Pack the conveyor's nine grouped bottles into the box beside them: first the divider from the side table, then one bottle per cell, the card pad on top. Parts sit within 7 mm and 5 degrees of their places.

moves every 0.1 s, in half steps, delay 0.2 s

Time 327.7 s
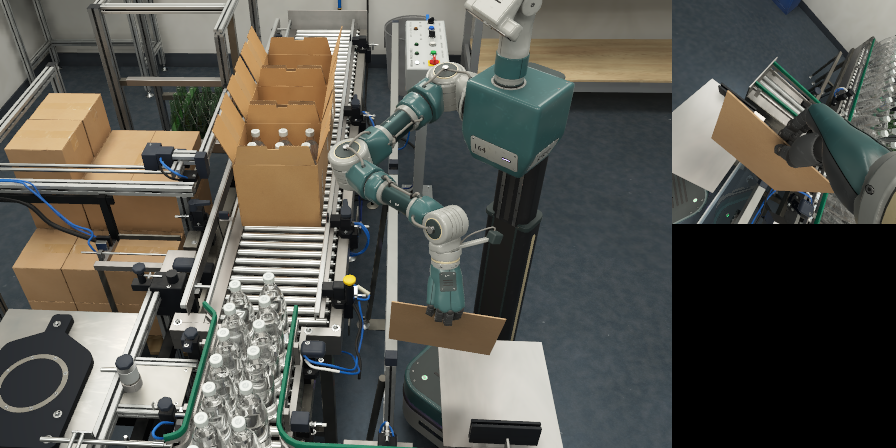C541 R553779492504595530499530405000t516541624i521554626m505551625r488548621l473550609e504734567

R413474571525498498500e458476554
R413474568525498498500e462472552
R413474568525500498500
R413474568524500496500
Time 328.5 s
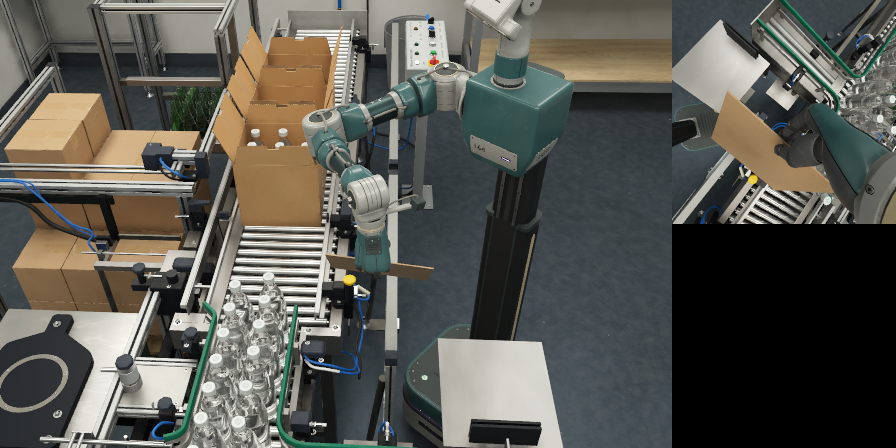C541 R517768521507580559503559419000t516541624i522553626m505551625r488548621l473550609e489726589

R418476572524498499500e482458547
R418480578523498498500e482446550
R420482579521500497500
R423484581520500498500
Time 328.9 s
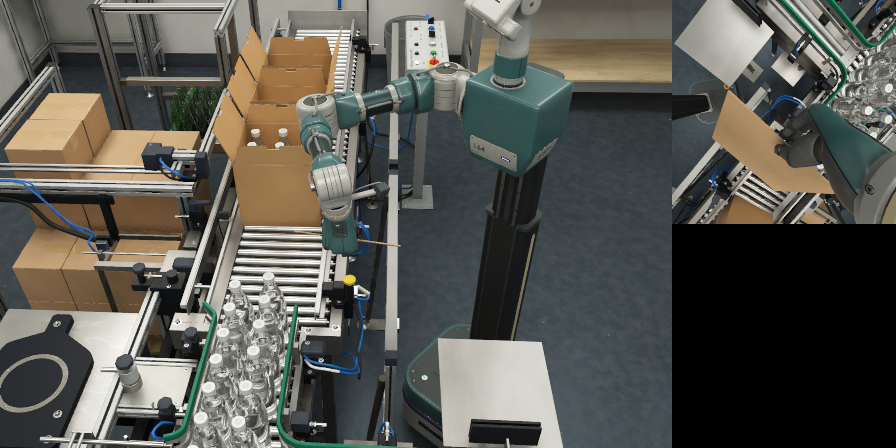C541 R499762536507570571504571430000t516541624i521554626m505551625r487548621l473550609e485720598

R426486584520500498500
R429488587518498500500
R429492589518500500500
R432494592518500500500
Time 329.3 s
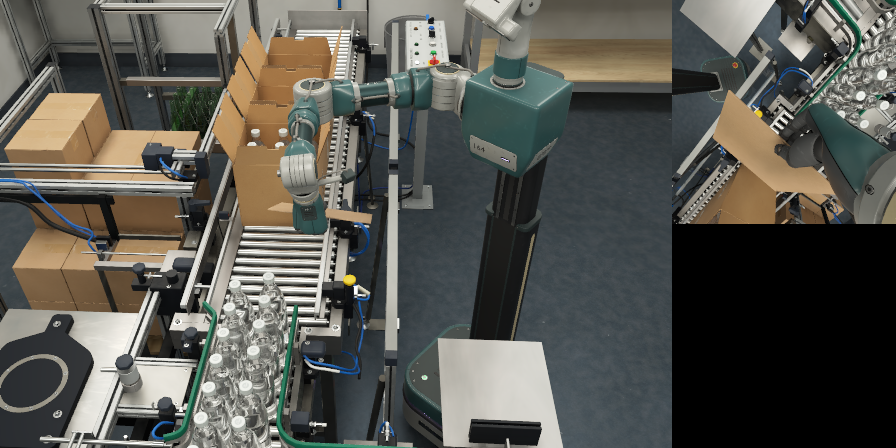C541 R483759554509560580506580440000t516541624i521554626m505551625r487548621l473550609e482715609

R434496593516500500500
R438498594516498500500
R438498594516498500500
R438498594516498500500t501535480i498475487m500493497e507428539
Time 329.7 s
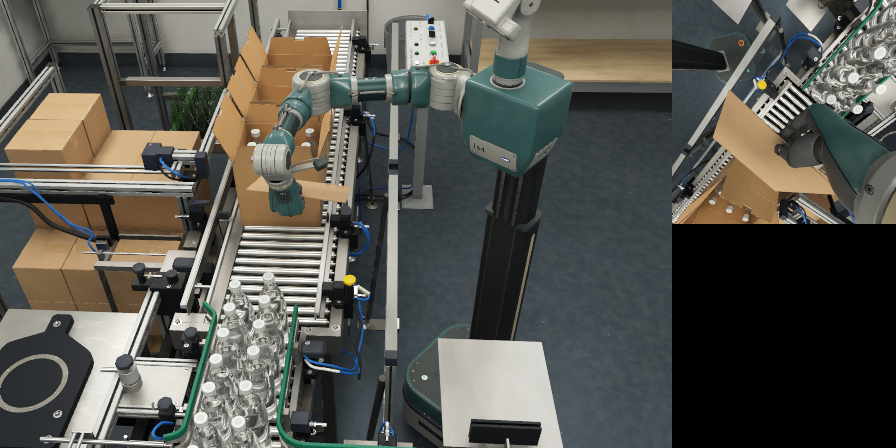C541 R468758573510550586506586449000t516541624i521554626m505551625r487548621l473550609e481715620

R437496596516500500500e507416529
R436494600516500500500
R438498604513500500500
R448502605510500500500
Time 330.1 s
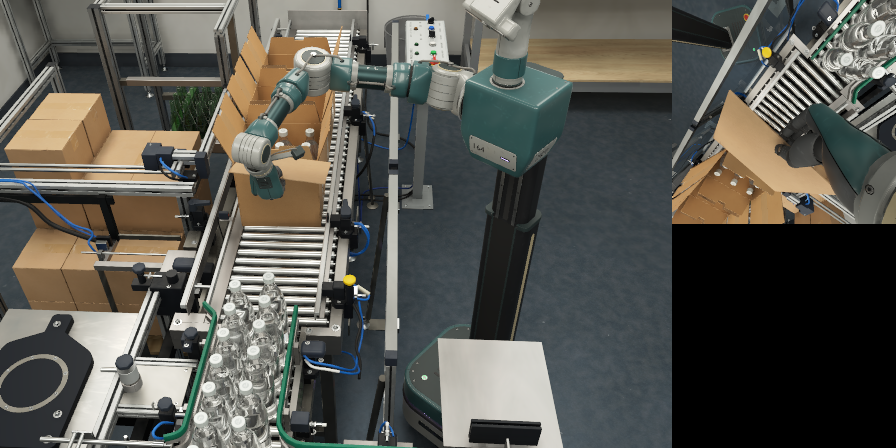C541 R455757592510540591507591459000t516541624i520554626m504551625r487548621l473550609e482705628

R460500609
R477498610497498500500
R494498614492498501500
R506500616487500503500
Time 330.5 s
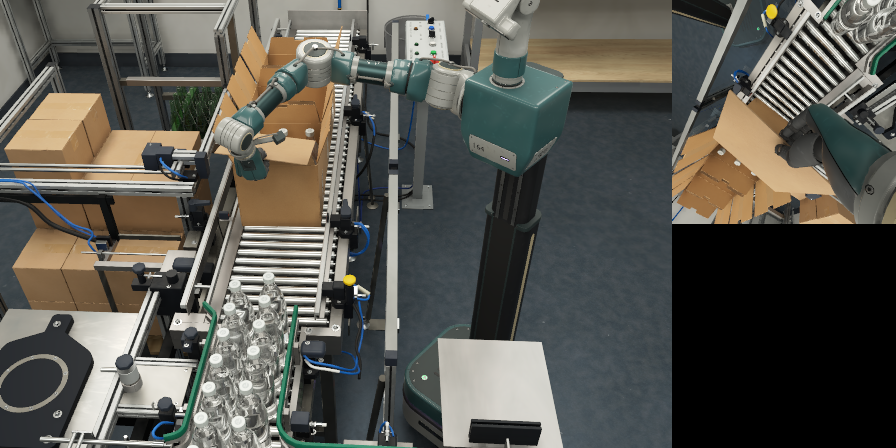C541 R445757611510535593507593464000t516541624i520554626m504551625r487548621l473550609e483705639

R510500617486500501500
R511500615483500502500
R511500615483500502500
R513500614483500502500
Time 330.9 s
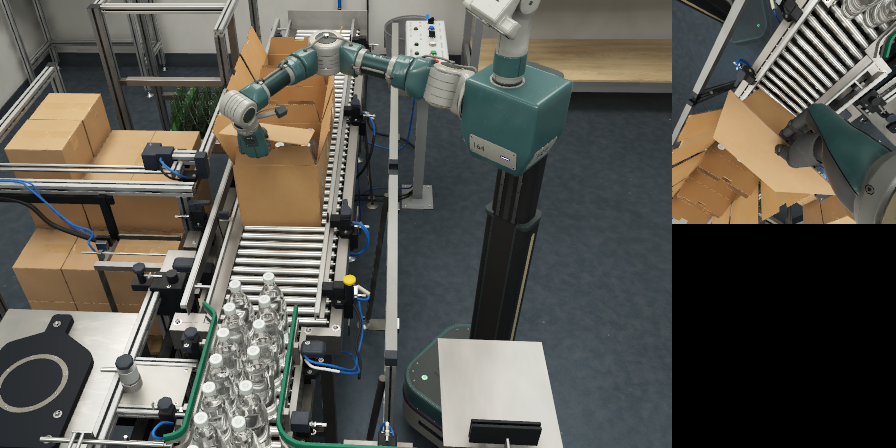C541 R445758637509544589507589455000t516541624i520554626m504551625r487548621l473550609e490708661

R512500611484500500500
R511500594487500500500
R508500572492500501500
R507498542494500501500
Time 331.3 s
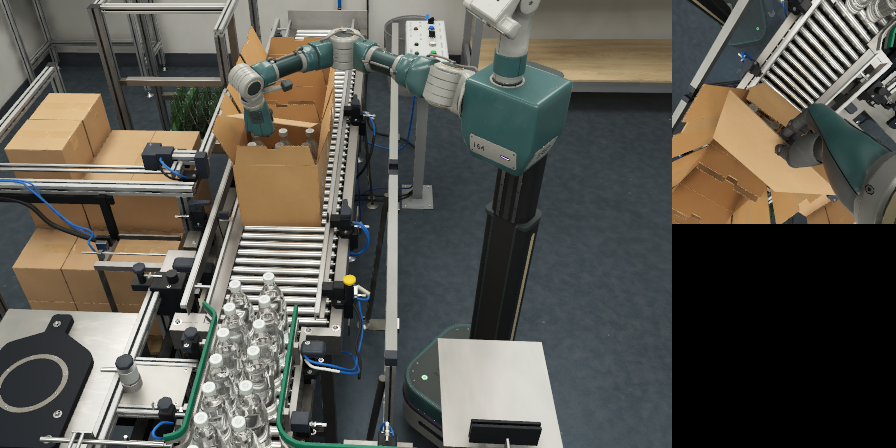C541 R447759660509555583506583444000t516541624i520554626m504551625r487548621l473550609e502715679

R504498517
hold
hold
hold
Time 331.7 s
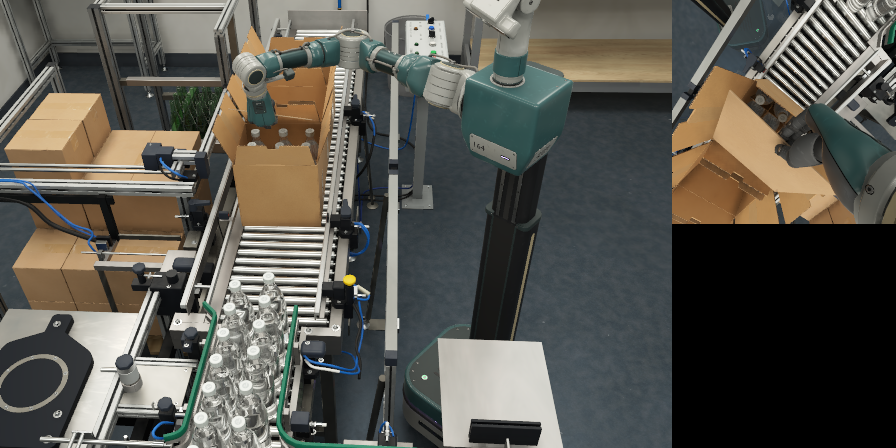C541 R447759668509558581506581441000t516541624i520554626m504551625r487548621l473550609e507718684

Rt500535481i498474487
R507498498
hold
hold
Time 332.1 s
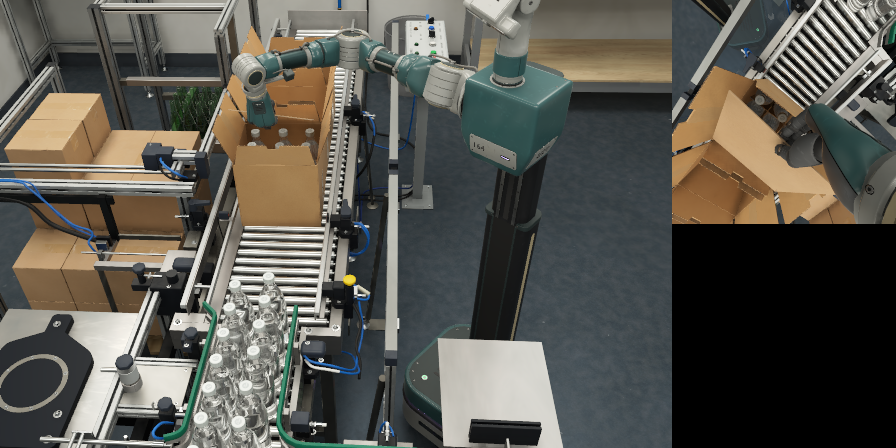C541 R447759668509558581506581441000t516541624i521554626m504551625r487548621l473550609e507718684

hold
R506502499503498500500
R508508499503494500500
R510512498504492498500
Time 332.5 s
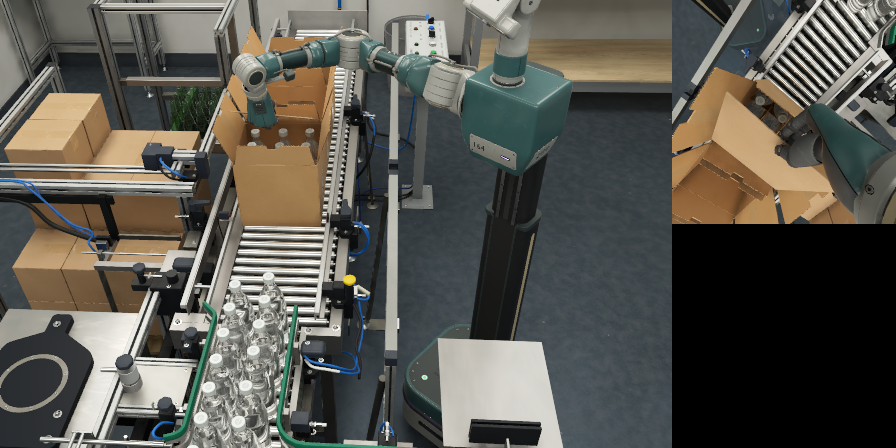C541 R448759667509558581506581441000t515541624i521553626m504551625r487548621l473550609e507718684

R510512500503494497500
R507520504501496498500
R505528509
R504532511
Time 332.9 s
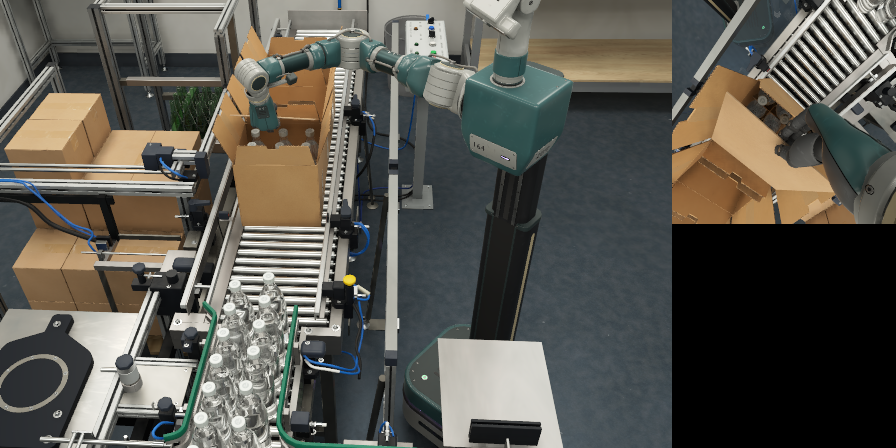C541 R449762667506556583510582444000t515541624i522553626m504551625r487548621l473550609e508718684

R505530509e504508501
R509522505e505510504
R512514505498500499500
R506512505499500494500
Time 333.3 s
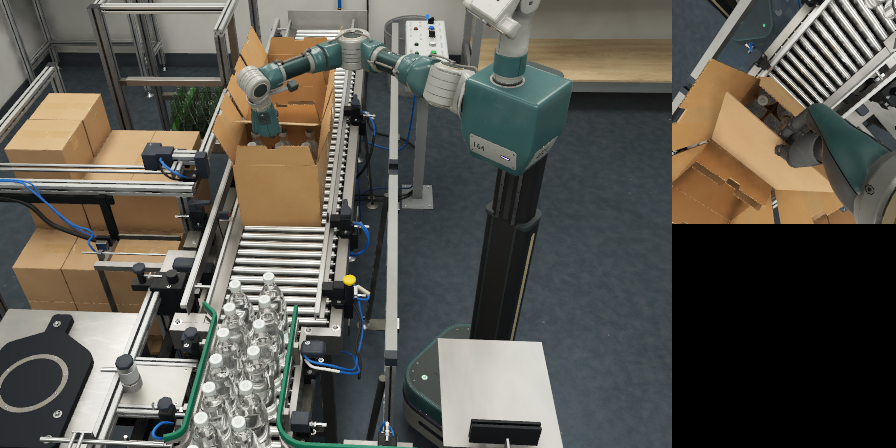C541 R449769669506556583510582444000t515541624i522553626m504551625r487548621l473550609e509719685

R498516509499500492500
R492516509499500492500
R491516511499500494500t499528487i498481491m500495498r501496498
R495508506492504501500t499510496i499493497m500498499r500499499
